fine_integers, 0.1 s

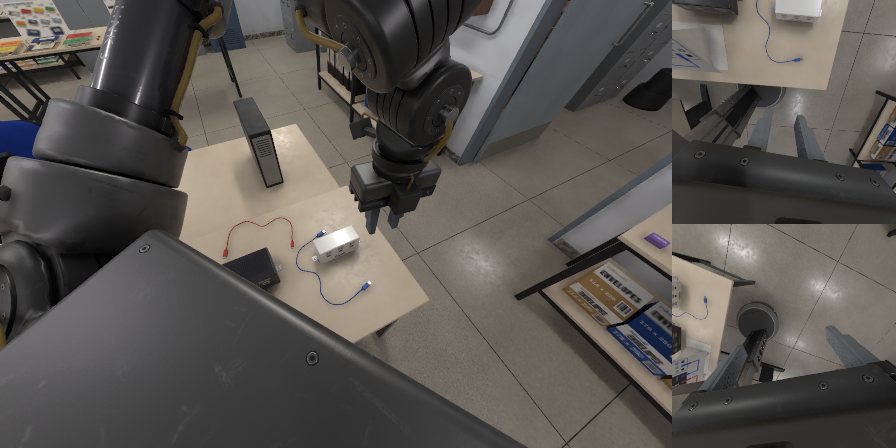R 357 -446 676, 0 0 -100, 0 -100 0, 110. L 353 75 510, -2 -2 -100, 72 -70 0, 31. Base. Head 29 54. Camera 114 35 827, 51 28 -81, 48 -88 0
35686,-44556,67634,-31403,3,4,11000,35302,7459,51038,28860,12213,-333,3071,0,0,0,4994,9494

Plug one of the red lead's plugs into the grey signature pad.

35649,-44561,67636,-31414,13,6,11000,36756,10854,46628,26641,16446,-311,3071,7,0,-3,4985,9493
